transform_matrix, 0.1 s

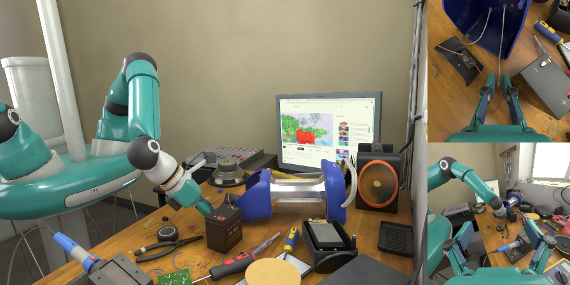R 420 -331 1024, 42 90 -7, 90 -43 -6, 96. L 602 12 778, 41 46 -79, 75 -66 0, 14. Camera 954 -471 1101, -56 80 -23, 83 56 -9
right matrix: 0.084 0.903 0.421 0.420 0.038 -0.425 0.904 -0.331 0.996 -0.060 -0.070 1.024; gripper: 0.096
left matrix: 0.519 0.751 0.408 0.602 0.594 -0.660 0.459 0.012 0.614 0.004 -0.789 0.778; gripper: 0.014

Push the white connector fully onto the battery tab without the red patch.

left matrix: 0.520 0.750 0.409 0.602 0.593 -0.661 0.459 0.012 0.614 0.004 -0.789 0.775
